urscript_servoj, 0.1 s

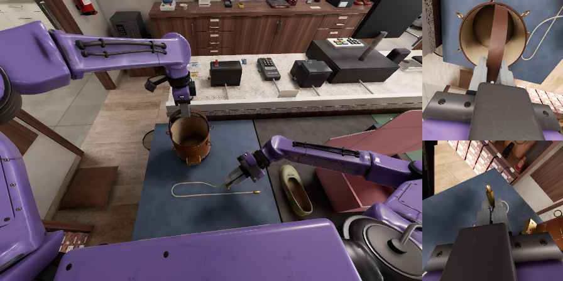R joints 71 74 80 128 -20 -60 -122, 287 -88 1007, -36 85 -38, 58 53 62, 9. L joints 134 9 47 82 -16 -84 -16, 531 46 1134, 1 0 -100, -100 -5 -1, 22. Torso joints 826. Base. Head -6 56. Camera 122 -7 1530, 56 -6 -83, -10 -99 0
servoj([1.2448, 1.2921, 1.4005, 2.2327, -0.3577, -1.0527, -2.1335]) # right
rq_move(230) # right
servoj([2.3317, 0.1633, 0.8238, 1.4361, -0.2715, -1.4745, -0.2731]) # left
rq_move(196) # left
set_torso([0.826])
set_base([0.000, 0.000, 0.0000])
set_head([-0.1042, 0.9761])

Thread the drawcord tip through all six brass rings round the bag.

servoj([1.1920, 1.2054, 1.3757, 2.2474, -0.0808, -0.9732, -1.9173]) # right
rq_move(255) # right
servoj([2.4073, 0.1792, 0.8618, 1.6016, -0.2807, -1.4234, -0.2238]) # left
rq_move(255) # left
set_head([-0.1045, 0.9741])
